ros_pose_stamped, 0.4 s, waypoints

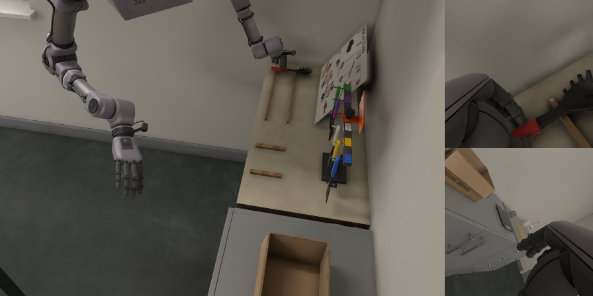R 368 -283 223, 34 -40 -85, 94 4 35, 96, tips 15 -12 123, 26 105 124, 5 106 125, -16 106 122, -40 102 103. L -80 649 23, 10 13 -99, 73 -68 -1, 11, tips 15 -35 123, 22 -62 125, 5 -61 125, -11 -40 62, -27 -38 56. Base. Camera 1154 -419 1148, -60 35 -72, 51 86 -1
right_pose: {position: {x: 0.3682, y: -0.2833, z: 0.2230}, orientation: {x: 0.691, y: 0.670, z: -0.020, w: 0.270}}
right_gripper: {position: 0.0960}
right_thumb: {thumb_x: 0.0150, thumb_y: -0.0121, thumb_z: 0.1231}
right_index: {index_x: 0.0259, index_y: 0.1054, index_z: 0.1244}
right_middle: {middle_x: 0.0050, middle_y: 0.1063, middle_z: 0.1253}
right_ring: {ring_x: -0.0161, ring_y: 0.1062, ring_z: 0.1217}
right_little: {little_x: -0.0397, little_y: 0.1020, little_z: 0.1032}
left_pose: {position: {x: -0.0804, y: 0.6493, z: 0.0229}, orientation: {x: -0.913, y: -0.399, z: -0.074, w: 0.039}}
left_gripper: {position: 0.0115}
left_thumb: {thumb_x: 0.0148, thumb_y: -0.0348, thumb_z: 0.1233}
left_index: {index_x: 0.0217, index_y: -0.0615, index_z: 0.1253}
left_middle: {middle_x: 0.0050, middle_y: -0.0609, middle_z: 0.1250}
left_ring: {ring_x: -0.0114, ring_y: -0.0399, ring_z: 0.0625}
left_little: {little_x: -0.0271, little_y: -0.0375, little_z: 0.0560}
base: {forward: 0.0000, left: 0.0000, turn_left: 0.000}

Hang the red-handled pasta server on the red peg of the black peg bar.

right_pose: {position: {x: 0.3681, y: -0.2831, z: 0.2228}, orientation: {x: 0.691, y: 0.670, z: -0.020, w: 0.270}}
left_pose: {position: {x: -0.0804, y: 0.6493, z: 0.0245}, orientation: {x: -0.913, y: -0.399, z: -0.074, w: 0.039}}
left_gripper: {position: 0.0000}
left_thumb: {thumb_x: 0.0201, thumb_y: -0.0709, thumb_z: 0.1038}
left_index: {index_x: 0.0197, index_y: -0.0405, index_z: 0.1163}
left_middle: {middle_x: 0.0050, middle_y: -0.0410, middle_z: 0.1140}
left_ring: {ring_x: -0.0114, ring_y: -0.0399, ring_z: 0.0583}
left_little: {little_x: -0.0271, little_y: -0.0380, little_z: 0.0528}
